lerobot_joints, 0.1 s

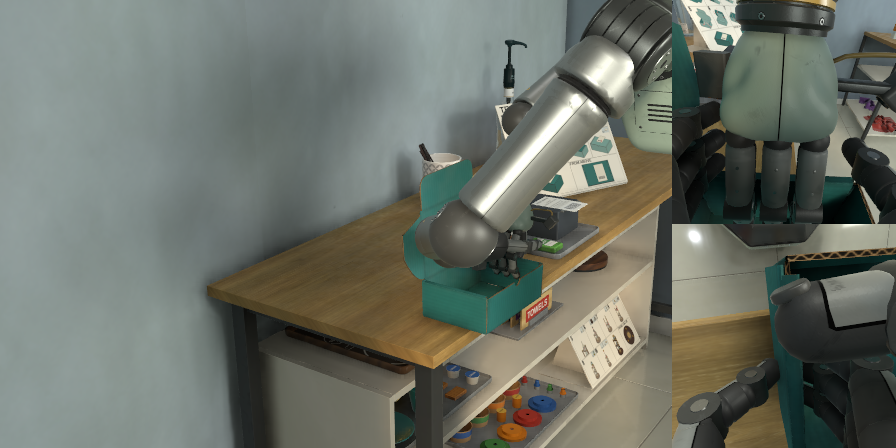R joints 77 33 -114 105 -52 -15 68, 426 -103 798, 0 18 -98, 2 98 18, 4, tips 0 -11 144, 23 11 145, 0 11 146, -23 11 145. L joints 30 32 -68 88 -31 24 115, 421 -97 867, -3 -98 -22, -100 3 0, 92, tips 0 56 145, 23 -54 147, 0 -54 147, -23 -55 147. Torso joints 806. Base. Camera -365 1400 1473, 61 -73 -32, -77 -63 -4
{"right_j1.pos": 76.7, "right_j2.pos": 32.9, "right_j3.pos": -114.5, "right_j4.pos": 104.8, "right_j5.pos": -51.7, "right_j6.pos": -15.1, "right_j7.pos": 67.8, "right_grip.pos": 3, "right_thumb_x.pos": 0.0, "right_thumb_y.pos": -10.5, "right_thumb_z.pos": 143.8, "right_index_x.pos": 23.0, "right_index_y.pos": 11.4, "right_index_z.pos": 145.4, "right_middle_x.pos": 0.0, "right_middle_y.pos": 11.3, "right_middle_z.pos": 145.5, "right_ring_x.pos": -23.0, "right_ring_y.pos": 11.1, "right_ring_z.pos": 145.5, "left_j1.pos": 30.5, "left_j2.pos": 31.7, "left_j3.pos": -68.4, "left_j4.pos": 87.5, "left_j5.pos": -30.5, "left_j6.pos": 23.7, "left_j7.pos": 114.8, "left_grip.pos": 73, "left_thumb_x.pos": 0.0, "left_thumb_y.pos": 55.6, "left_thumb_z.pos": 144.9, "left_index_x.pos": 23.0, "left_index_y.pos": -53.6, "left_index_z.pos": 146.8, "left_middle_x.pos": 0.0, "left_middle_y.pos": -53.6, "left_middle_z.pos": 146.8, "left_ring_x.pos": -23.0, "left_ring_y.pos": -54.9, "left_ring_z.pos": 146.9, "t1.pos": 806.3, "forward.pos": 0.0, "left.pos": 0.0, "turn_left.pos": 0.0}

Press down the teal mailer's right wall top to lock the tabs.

{"right_j1.pos": 76.7, "right_j2.pos": 32.9, "right_j3.pos": -114.5, "right_j4.pos": 104.7, "right_j5.pos": -51.7, "right_j6.pos": -15.1, "right_j7.pos": 67.8, "right_grip.pos": 0, "right_thumb_x.pos": 0.0, "right_thumb_y.pos": 8.4, "right_thumb_z.pos": 134.0, "right_index_x.pos": 23.0, "right_index_y.pos": 2.1, "right_index_z.pos": 141.5, "right_middle_x.pos": 0.0, "right_middle_y.pos": 2.1, "right_middle_z.pos": 141.4, "right_ring_x.pos": -23.0, "right_ring_y.pos": 1.6, "right_ring_z.pos": 142.1, "left_j1.pos": 30.4, "left_j2.pos": 30.8, "left_j3.pos": -69.2, "left_j4.pos": 85.5, "left_j5.pos": -30.0, "left_j6.pos": 24.3, "left_j7.pos": 113.8, "left_grip.pos": 73, "left_thumb_x.pos": 0.0, "left_thumb_y.pos": 55.5, "left_thumb_z.pos": 144.7, "left_index_x.pos": 23.0, "left_index_y.pos": -54.0, "left_index_z.pos": 146.8, "left_middle_x.pos": 0.0, "left_middle_y.pos": -53.9, "left_middle_z.pos": 146.7, "left_ring_x.pos": -23.0, "left_ring_y.pos": -54.5, "left_ring_z.pos": 147.0, "t1.pos": 806.8, "forward.pos": 0.0, "left.pos": -0.1, "turn_left.pos": 0.0}
